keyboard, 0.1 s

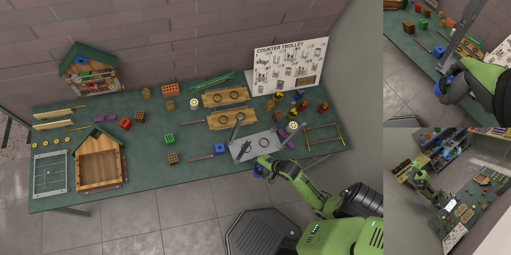R 319 1237 288, -5 98 -20, -46 15 88, 45, tips 15 15 124, 24 75 125, 7 75 126, -10 37 59. Base. Camera 1381, -1 92 38, 100 1 0

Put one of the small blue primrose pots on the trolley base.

> a3 f3 w16 i1 l1 x15
